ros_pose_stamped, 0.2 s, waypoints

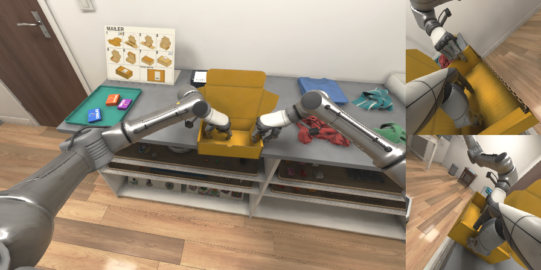R 646 -137 53, 4 14 -99, -4 99 14, 2, tips 17 39 132, 17 68 135, 7 47 73, -11 45 65. L 675 25 19, 14 -1 -99, -5 100 -2, 33, tips 13 -17 134, 16 -85 136, 7 -47 79, -11 -44 70. Base. Head 9 46. Camera 136 11 590, 69 10 -72, 15 -99 0
right_pose: {position: {x: 0.6462, y: -0.1366, z: 0.0528}, orientation: {x: -0.018, y: 0.997, z: 0.069, w: 0.019}}
right_gripper: {position: 0.0019}
right_thumb: {thumb_x: 0.0169, thumb_y: 0.0395, thumb_z: 0.1324}
right_index: {index_x: 0.0168, index_y: 0.0681, index_z: 0.1347}
right_middle: {middle_x: 0.0074, middle_y: 0.0471, middle_z: 0.0729}
right_ring: {ring_x: -0.0109, ring_y: 0.0449, ring_z: 0.0645}
left_pose: {position: {x: 0.6746, y: 0.0246, z: 0.0190}, orientation: {x: -0.027, y: 0.997, z: -0.006, w: 0.069}}
left_gripper: {position: 0.0332}
left_thumb: {thumb_x: 0.0130, thumb_y: -0.0167, thumb_z: 0.1340}
left_index: {index_x: 0.0164, index_y: -0.0853, index_z: 0.1355}
left_middle: {middle_x: 0.0069, middle_y: -0.0469, middle_z: 0.0792}
left_ring: {ring_x: -0.0110, ring_y: -0.0437, ring_z: 0.0702}
base: {forward: 0.0000, left: 0.0000, turn_left: 0.000}
head: {pan: 0.149, tilt: 0.800}

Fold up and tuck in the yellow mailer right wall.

right_pose: {position: {x: 0.6468, y: -0.1384, z: 0.0490}, orientation: {x: -0.018, y: 0.991, z: 0.135, w: 0.014}}
right_gripper: {position: 0.0000}
right_thumb: {thumb_x: 0.0179, thumb_y: 0.0540, thumb_z: 0.1273}
right_index: {index_x: 0.0198, index_y: 0.0512, index_z: 0.1292}
right_middle: {middle_x: 0.0073, middle_y: 0.0474, middle_z: 0.0718}
right_ring: {ring_x: -0.0109, ring_y: 0.0453, ring_z: 0.0642}
left_pose: {position: {x: 0.6743, y: 0.0248, z: 0.0172}, orientation: {x: -0.028, y: 0.997, z: -0.008, w: 0.067}}
left_gripper: {position: 0.0356}
left_thumb: {thumb_x: 0.0129, thumb_y: -0.0154, thumb_z: 0.1340}
left_index: {index_x: 0.0164, index_y: -0.0864, index_z: 0.1356}
left_middle: {middle_x: 0.0069, middle_y: -0.0469, middle_z: 0.0793}
left_ring: {ring_x: -0.0110, ring_y: -0.0437, ring_z: 0.0707}
